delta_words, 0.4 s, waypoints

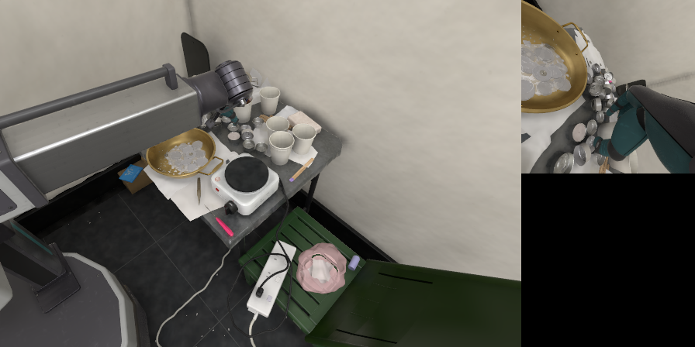R -83 517 625, 27 92 28, -71 0 70, 25, tips 15 17 122, 15 78 123, 6 36 87, -9 32 78, -19 33 70. Camera 612, 2 78 63, 100 -2 0

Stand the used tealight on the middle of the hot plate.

R right 10 down 78 away 1 cw 1 open 1t500500500i499501500m500500500r500500500l500500500
